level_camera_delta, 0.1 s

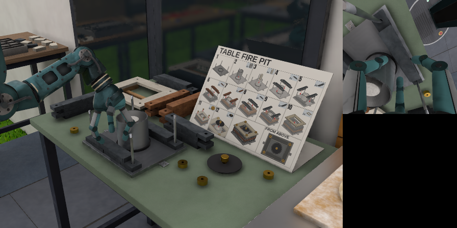R -188 528 950, 1 100 -1, -96 1 29, 63, tips 0 -40 152, 34 20 152, -35 20 152. Base. Camera 603, -1 44 90, 100 2 0

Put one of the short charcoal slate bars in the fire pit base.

R499446502500499500499t500500500i500500500m500500500 B500500500
